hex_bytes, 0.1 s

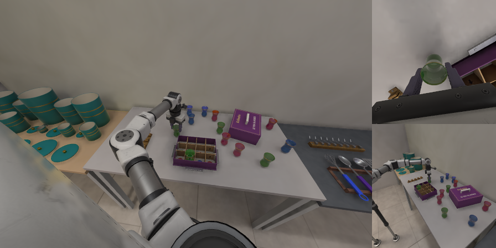R -64 558 601, 0 100 0, 88 0 -47, 50. Base. Camera 626, 0 65 76, 100 0 0

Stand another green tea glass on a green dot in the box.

8007FF7738008008009AF800800800
